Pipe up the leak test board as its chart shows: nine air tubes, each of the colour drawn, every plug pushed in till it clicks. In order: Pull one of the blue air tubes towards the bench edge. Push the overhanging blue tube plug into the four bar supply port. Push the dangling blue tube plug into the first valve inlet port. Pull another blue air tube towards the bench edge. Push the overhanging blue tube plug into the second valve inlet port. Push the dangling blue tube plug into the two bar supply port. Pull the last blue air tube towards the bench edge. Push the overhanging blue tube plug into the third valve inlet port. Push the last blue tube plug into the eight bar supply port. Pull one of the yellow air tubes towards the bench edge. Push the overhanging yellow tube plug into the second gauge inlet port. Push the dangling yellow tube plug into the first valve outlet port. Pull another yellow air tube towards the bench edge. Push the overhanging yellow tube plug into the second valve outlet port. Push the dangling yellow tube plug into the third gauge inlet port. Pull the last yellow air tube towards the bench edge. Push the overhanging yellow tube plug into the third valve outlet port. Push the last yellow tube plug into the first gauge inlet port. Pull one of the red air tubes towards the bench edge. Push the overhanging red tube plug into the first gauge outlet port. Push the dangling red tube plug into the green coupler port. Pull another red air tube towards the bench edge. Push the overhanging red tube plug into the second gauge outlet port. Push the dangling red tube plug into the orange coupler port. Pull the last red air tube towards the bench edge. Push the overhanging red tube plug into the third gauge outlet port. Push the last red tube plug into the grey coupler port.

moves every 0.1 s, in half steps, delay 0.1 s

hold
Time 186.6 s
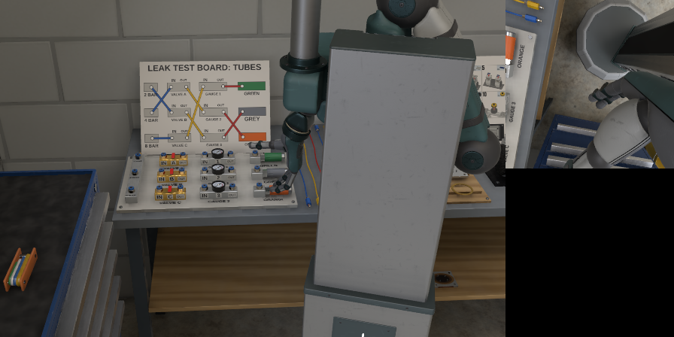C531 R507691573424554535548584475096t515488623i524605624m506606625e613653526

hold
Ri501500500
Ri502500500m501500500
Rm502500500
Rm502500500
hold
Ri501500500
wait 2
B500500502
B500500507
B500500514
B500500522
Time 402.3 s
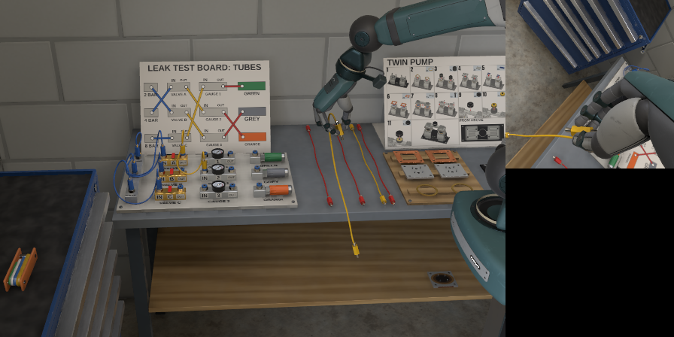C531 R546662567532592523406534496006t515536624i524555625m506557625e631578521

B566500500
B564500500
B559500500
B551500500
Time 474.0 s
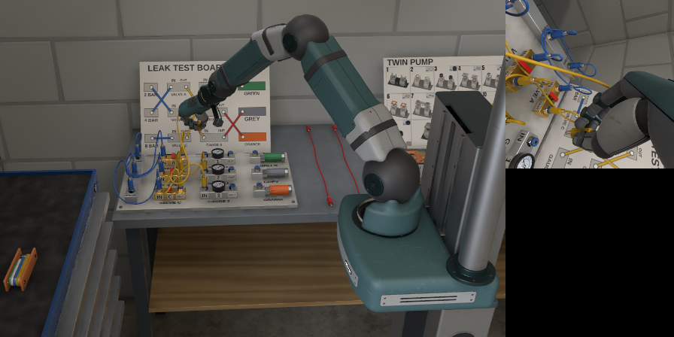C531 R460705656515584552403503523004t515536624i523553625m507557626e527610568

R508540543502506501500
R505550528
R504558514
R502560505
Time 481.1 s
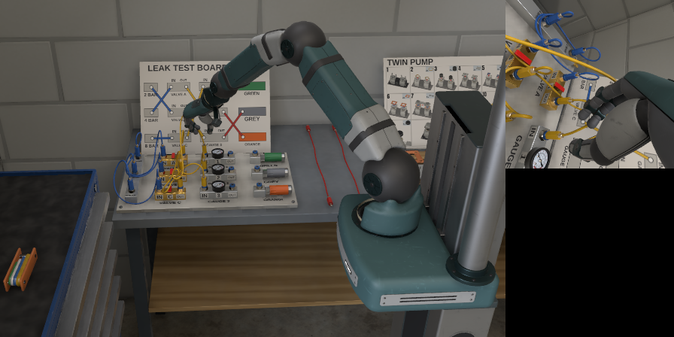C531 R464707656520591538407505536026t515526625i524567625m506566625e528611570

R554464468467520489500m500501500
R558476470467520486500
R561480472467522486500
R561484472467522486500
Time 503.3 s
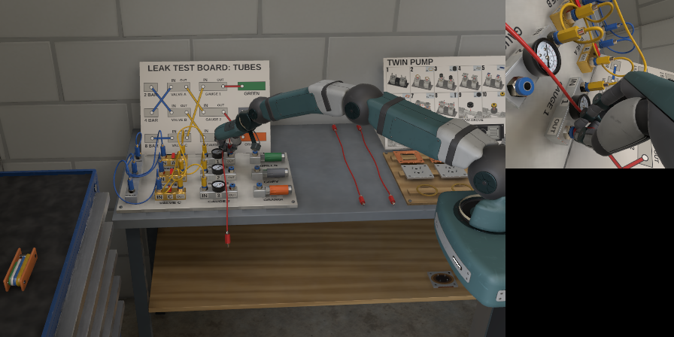C531 R482732667509586550402499519000t516540623i523552625m504559626e565653580

R499502502
Rt502520491i498491496m502486493
Rt500507497i500500499m502494496
Rt499494500i501509500m501502498
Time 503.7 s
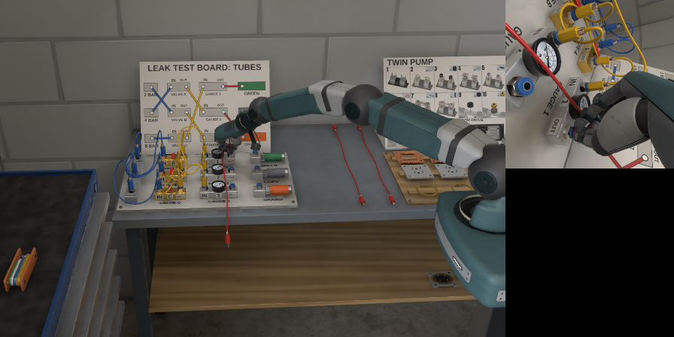C531 R482731668509586550402499519001t517540624i523552624m505559626e565654580

Rt498491501i501511501m501504499
Rt498490501i501512502
Ri500506501m501503500
Rt500498500m501502500
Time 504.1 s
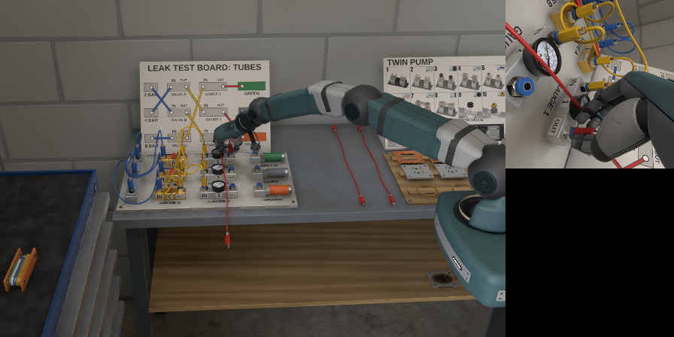C531 R482732667509586550402499519016t515531624i524561625m506562625e565654580

hold
Rt500501500
Ri500503501
Rm500500501
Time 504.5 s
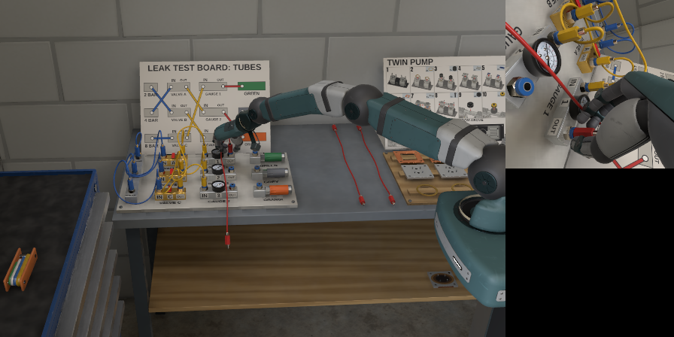C531 R482732667509586550402499519017t515530624i524562625m507564625e565654580

hold
Rt500497500i500506501m500503501
R499496497498500499500t500496500i500509500m500506500
R500492491i501510500m500506500
R501478487i501509500m500505500
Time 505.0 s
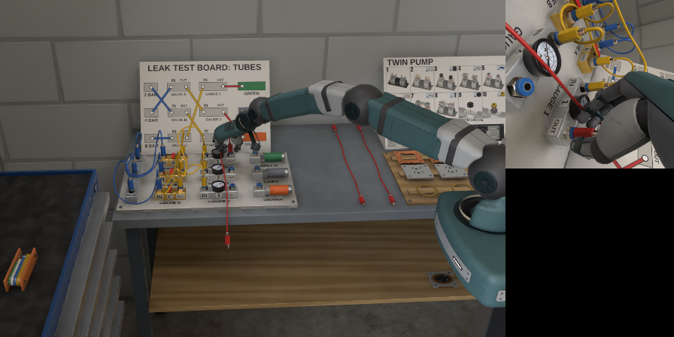C531 R482731667509586550402499519021t515528624i523564625m507566626e565653580

R498462483500498500500i501506501
R496444482i500499500m500499500
R495438479500496500500i500496500
R497428469i500495500m500497500
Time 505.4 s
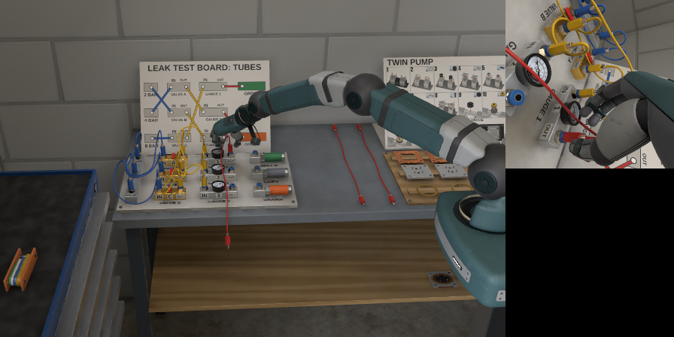C531 R481724664508586550402499518030t515527624i524572626m507570626e565645579

R499418452497496501500
R506432428496496500500
R511460406491496500500
R515488394489498499500
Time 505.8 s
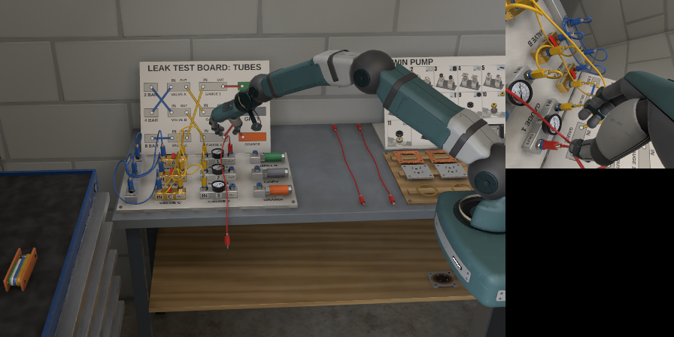C531 R481710654507587550401499515026t515526624i524568626m507567626e567628573

R515500390488498498500
R518506389488498498500
R516508388488496498500
R516510388488496498500
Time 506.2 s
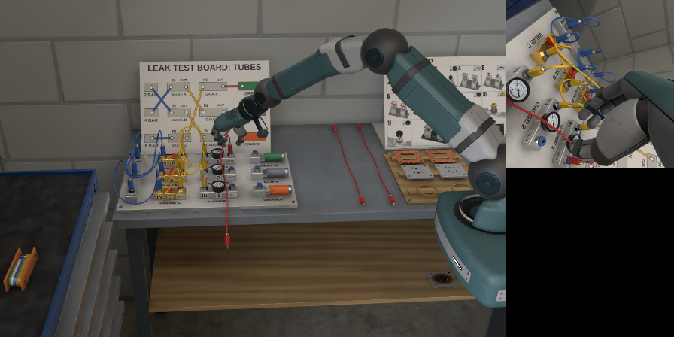C531 R485708632506590543401500513026t515526624i524568626m507567626e570613563

R516510388488496498500
R515512387488494498500
R514518389489494496500
R513536398489494496500
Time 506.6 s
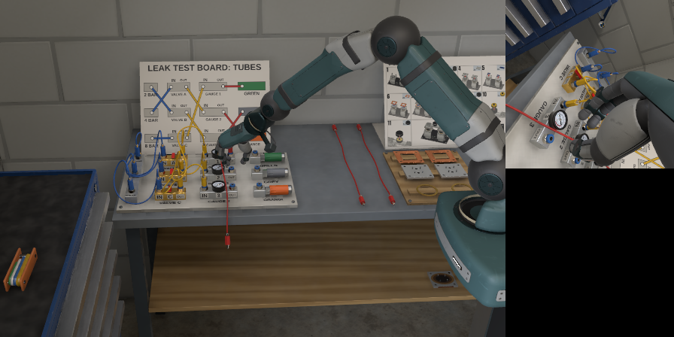C531 R488710609505593537401502510026t515526624i524568626m507567626e573604554

R513554407490494497500
R509578434
R504598463496498498500
R501594487
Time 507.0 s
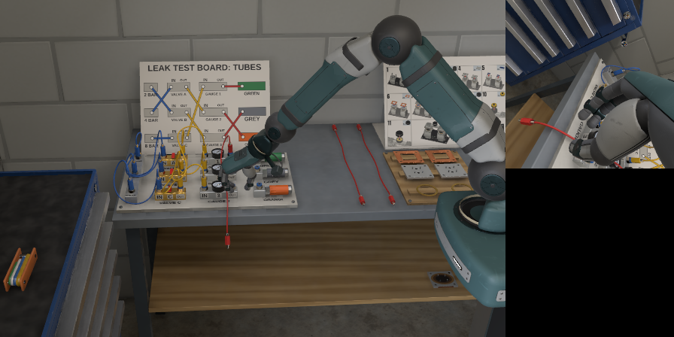C531 R491723590506595531400504506026t515526624i524568626m507567626e568607550

R498572495
R499540497
R499516497
hold
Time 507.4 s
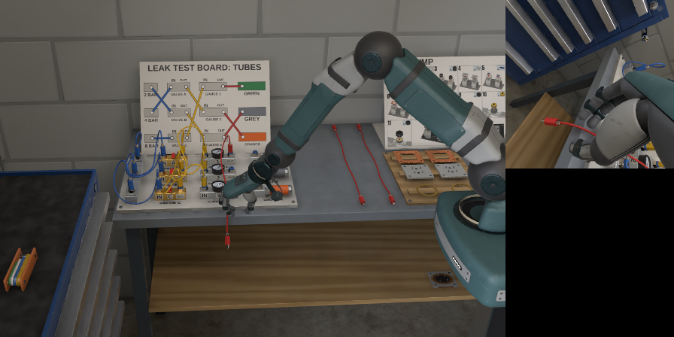C531 R491736589506595531400505506026t515526624i524568626m507567626e564613552

hold
R488514500498500499500
R477530501497500496500
R461554504494500494500
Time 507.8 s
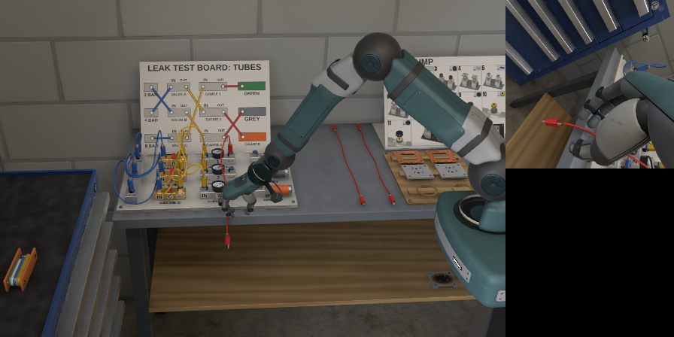C531 R490737589506595530400505506026t515526624i524568626m507567626e563614552

R451568505494502494500
R459574507494502494500
R474570511
R490558510498502499500
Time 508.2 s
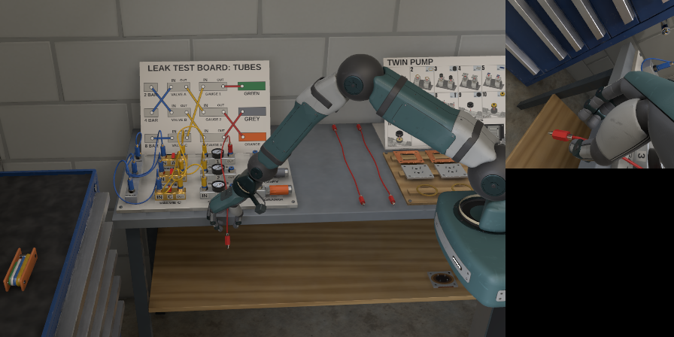C531 R482750590511596526401510506026t515526624i524568626m507567626e555627554

R500548512
R504538509500502500500
R505532507
R503518504
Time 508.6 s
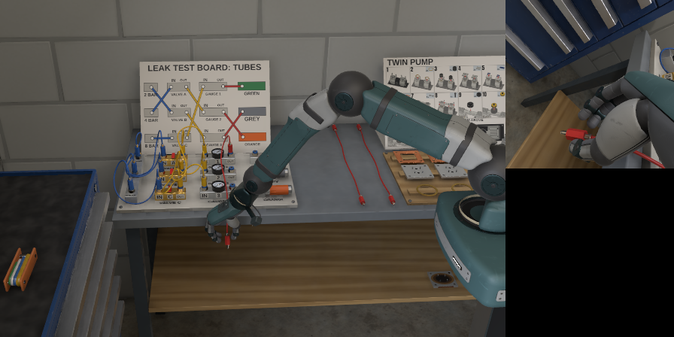C531 R481760593513596525401511507026t515526624i524568626m507567626e552636557

hold
hold
hold
R503498499502498501500
R503496499504496505500
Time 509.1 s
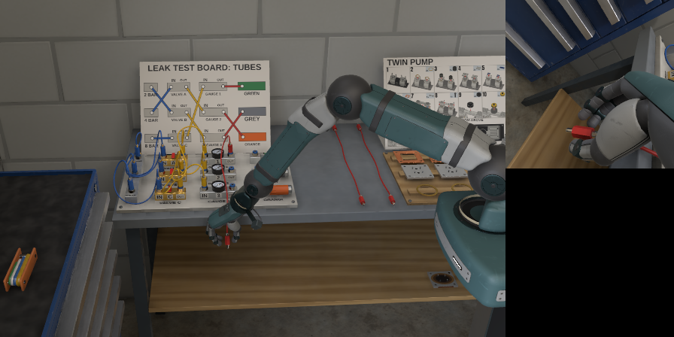C531 R482763593512596526401511507026t515526624i524568626m507567626e552638557

R504494497504496505500
R504494497504496502500
hold
R501500498502498501500
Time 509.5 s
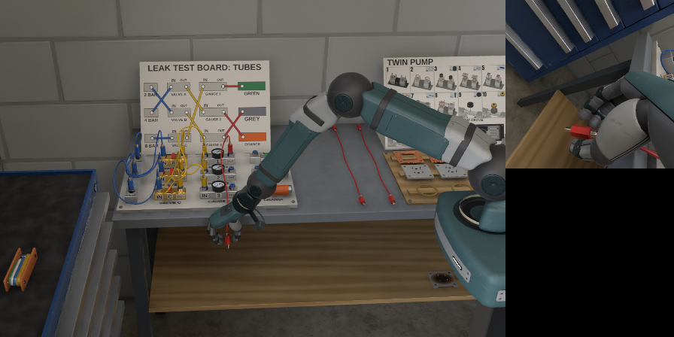C531 R482762593510595529400508505026t515526624i524568626m507567626e552637557

hold
Rt500504500i500494500m500494500
hold
Rt500504500i500494500m500494500
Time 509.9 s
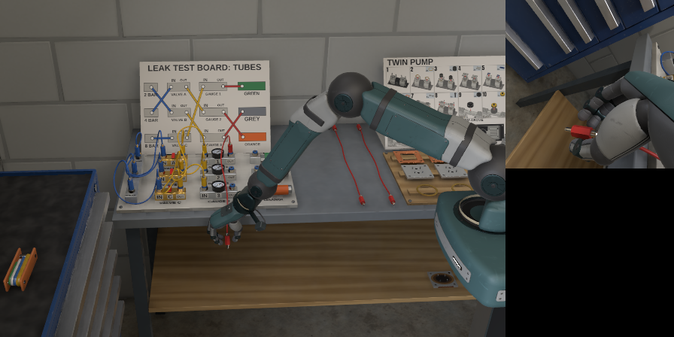C531 R482762593509595529400508505022t515528624i524565626m507564626e552637557

Rt500504500i500494500m500494500
Rt500504500i500494500m500494500
Rt500504500i500494500m500494500
Rt500502500i500493500
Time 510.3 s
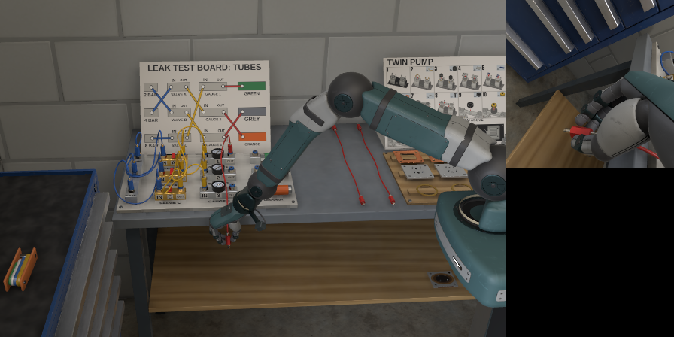C531 R482762593509595529400508505010t515532624i524558626m507557626e552637557

Rt500499500i500494500m500499499
Rt500506499i499498499m499496498
Rt501512497i498497498m499494497
Ri499499498m499495498
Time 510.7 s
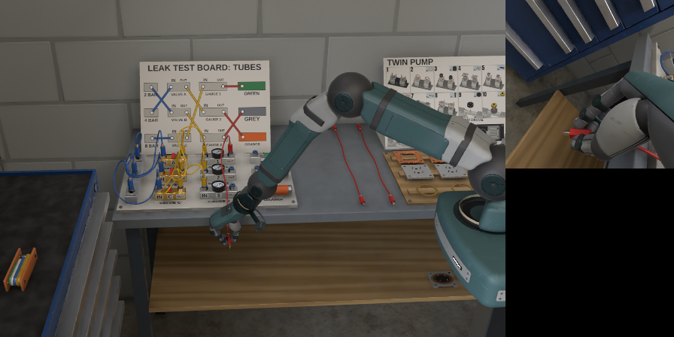C531 R482762593509595529400508505006t515533625i524553626m506556626e552637557

Rt501512497i499496499m500493498
Rt500510497i499496499
Ri499495498m500492497
Ri499496498
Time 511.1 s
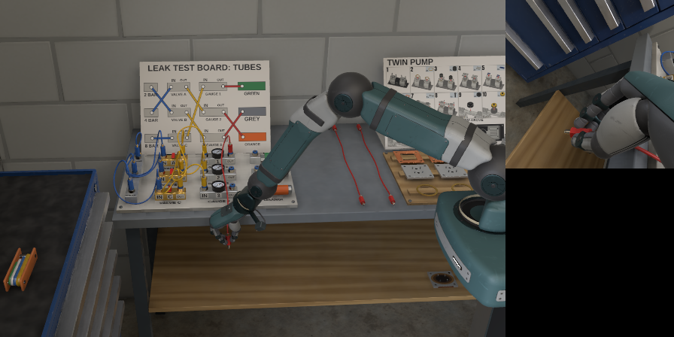C531 R482762593509595529400508505005t516534625i524553626m507556627e552637557

hold
hold
R500482491
R502462480500498500500
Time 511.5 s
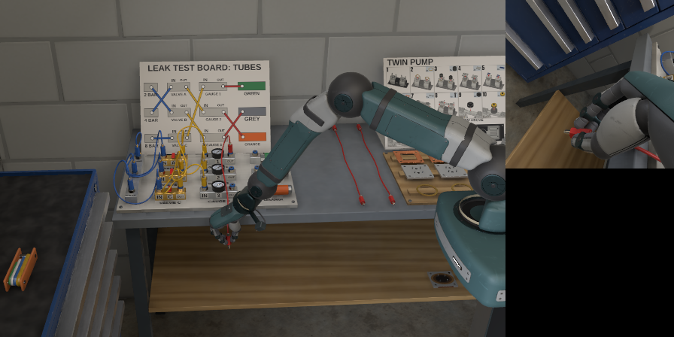C531 R482762593509595529400508505005t516534625i524553625m507556626e552637557

R503438474502496501500
R506422473502494501500
R508408482504494502500t500512496i499498499
R510400490505492503500t500513496i499497499m499492496
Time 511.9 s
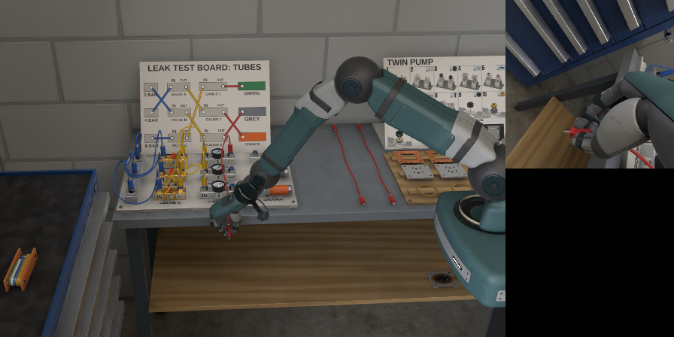C531 R483746587507595531400507501005t516534625i524553625m507556626e557622552

R513396498508492502500t500514496i499496499m499491496
R513394505508494502500t500514495m499491495
R514394517510496503500
R515398531510498503500t499514495
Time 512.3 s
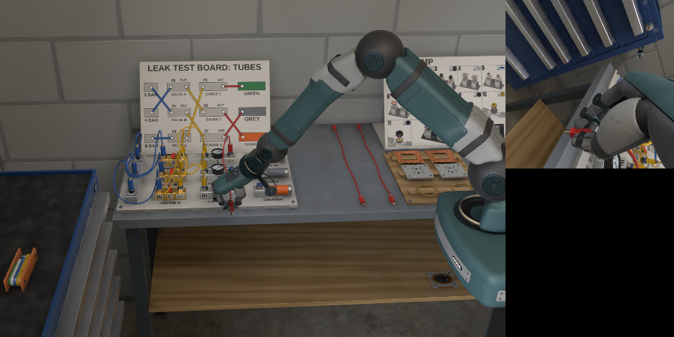C531 R485727588503593536400504497005t516534625i524553625m507556626e564611549

R518412554510502503500
R520428575510506503500t499510497i500498499m499492496
R519448593508510502500
R519464602508512502500
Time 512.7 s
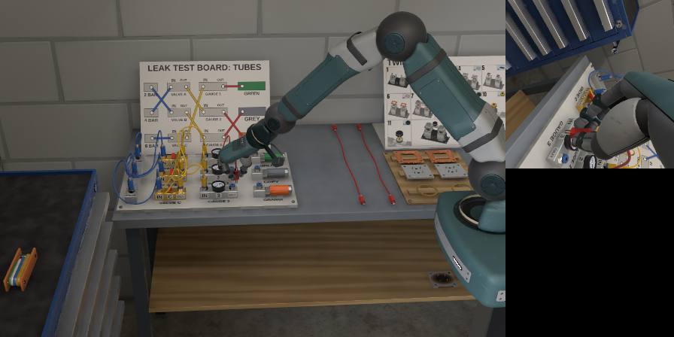C531 R489710599501591542400502499005t515534624i524553625m507556626e573601549

R521482607508512502500
R519492611508512502500t499513496m498491496
R518494613506514501500t499514496i499497499
R519496611506514501500t499514495m499490495
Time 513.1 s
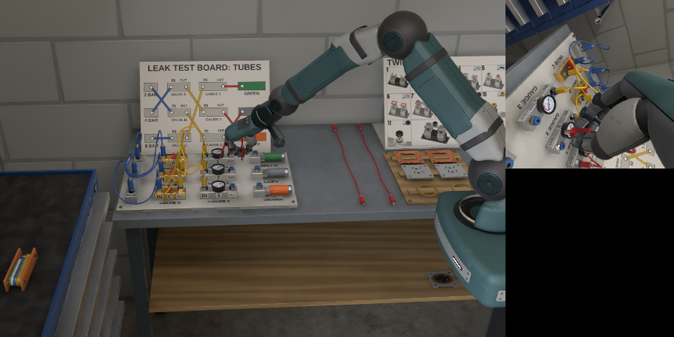C531 R492706621504589546400500508005t515534624i524553625m506556626e576603556

R519496611506512501500
R519496611506512501500
R520496609506510501500
R519498606506510501500
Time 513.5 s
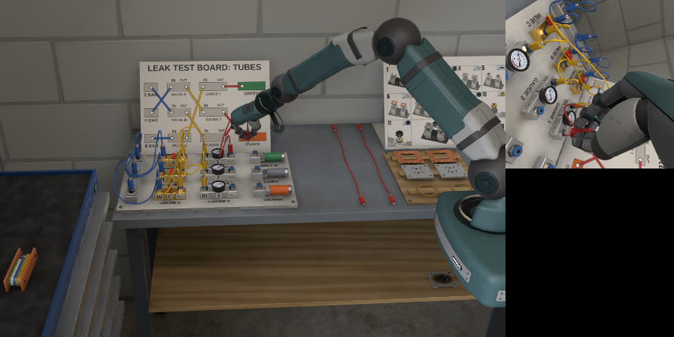C531 R496705646508587549402500517005t515534624i524553625m507556626e576611567

R517502598506508501500
R514508586506508501500
R512516569
R509528553504504500500
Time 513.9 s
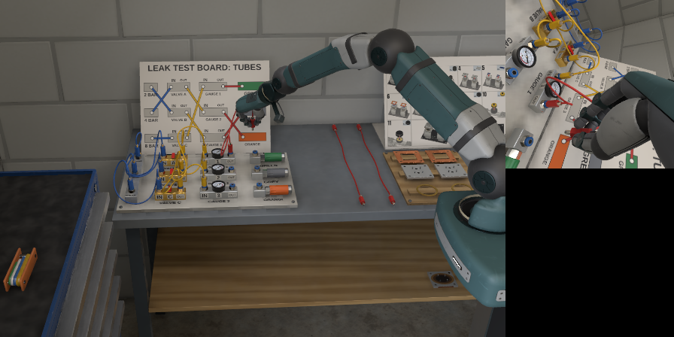C531 R499706664511585551403499523005t515534624i524553625m507556626e575620575

R507542536
R505552523
R503556511
R501556503502500501500
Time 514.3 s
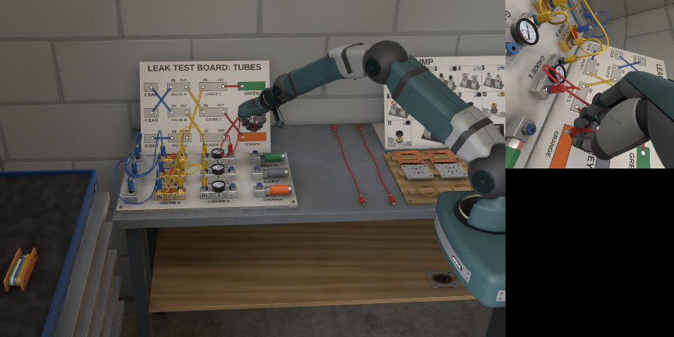C531 R500715670512584552403499524005t515534624i524553625m507556626e574627579

R500554500
R500546500
R500526500
hold
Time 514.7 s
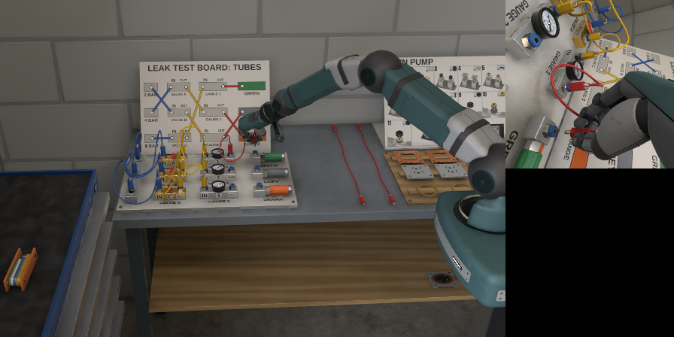C531 R500725670512584553403498524005t515534624i524553625m507556626e573633581

hold
hold
R502508496495502497500
R501516494491502495500
R500518496493502496500
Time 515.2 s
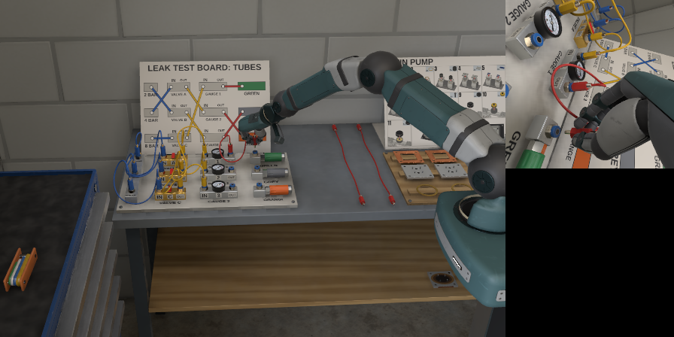C531 R501726669513585551403500525005t515534624i524553625m507556626e572635581

R500512500
R499506502
R498502504
R497504505
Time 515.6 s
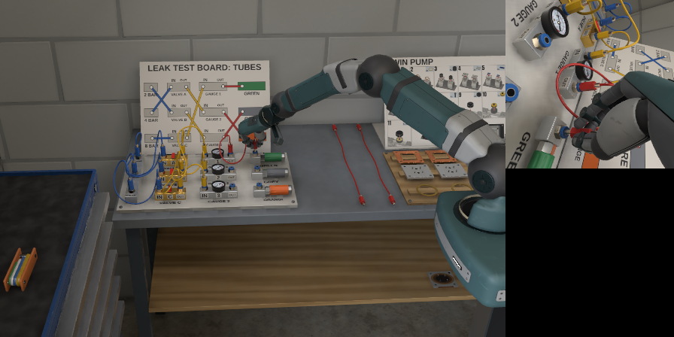C531 R501728669514586549403501525005t515534624i524553625m507556626e572636582

R498504508i500499499m498489494
R499504506
R499504502
R502506496
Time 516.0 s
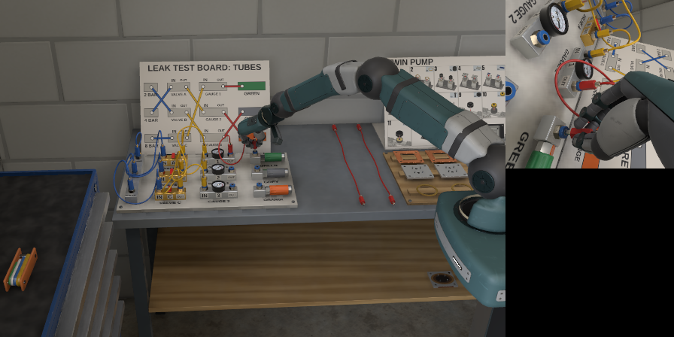C531 R500729670514586549403502525005t515534624i524552625m506556626e572638582

R501510494
hold
hold
R501506498
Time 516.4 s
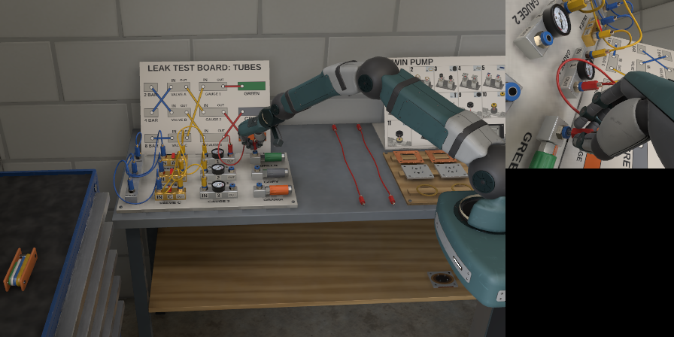C531 R500729669514586549403501525005t515535624i524553625m506556626e572637582

hold
hold
hold
Rt501521492i498495499m499486493
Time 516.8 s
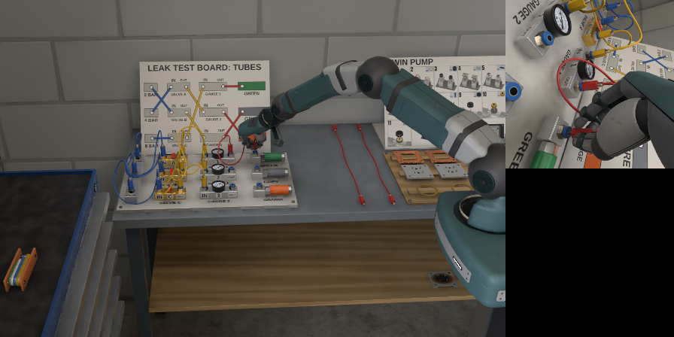C531 R501729669514586549403501525004t515535624i524553625m506555626e572637582

R500508500t502528488i497492497m499483490
R500510500t502528488
R500512500i498492496m500482490
R500514500i498492497
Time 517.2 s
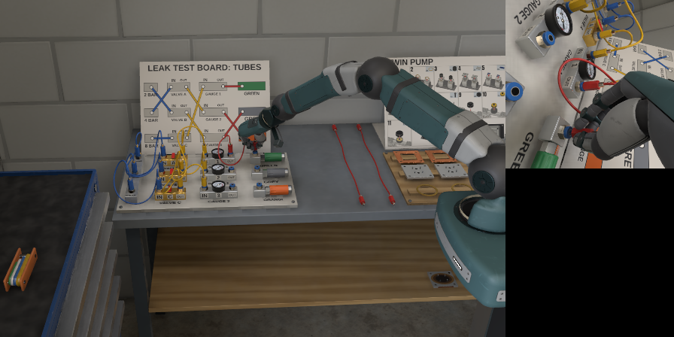C531 R501730669514586549403501525003t515535624i523552625m507556626e572638582

R500516500
R502520501
R503524499
R503526499
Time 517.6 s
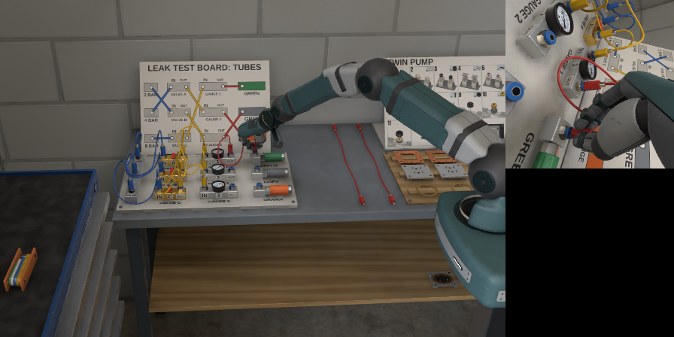C531 R501731670514586550403501525003t514535624i523551625m508555625e571638582

R503530499
Rt503529488i499494498
R503524499t505528488i498489495m497485493
hold
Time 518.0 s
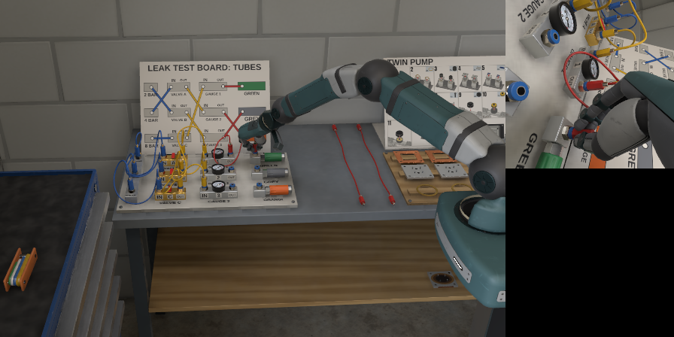C531 R501732669513586550403500525003t513535624i523551625m508555625e571639583

hold
R498502504500500500500
hold
hold
